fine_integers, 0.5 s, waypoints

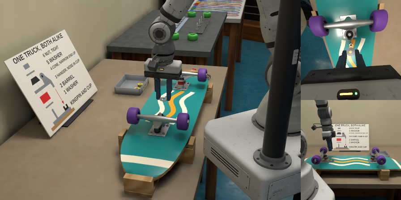R 333 245 988, 7 -4 -100, 65 76 1, 24. Base. Camera -651 718 1489, 83 -36 -43, -41 -91 -3
33308,24483,98815,10551,28803,-198,2380,0,0,0

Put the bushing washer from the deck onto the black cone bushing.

29161,28072,99769,9942,27159,-1125,1800,-4,7,-1
